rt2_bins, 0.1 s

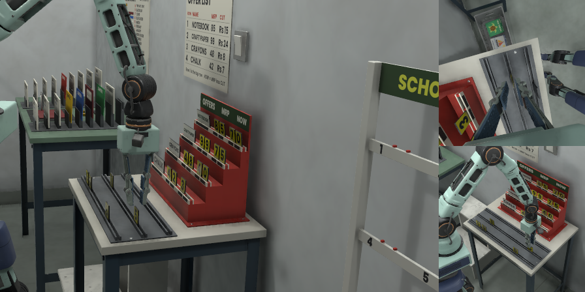R 447 -59 72, -1 -1 -100, -96 -29 1, 21. Base. Camera 509 -1495 572, 10 97 -24, 99 -9 5

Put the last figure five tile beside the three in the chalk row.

0 128 128 125 128 128 128 216 128 128 128
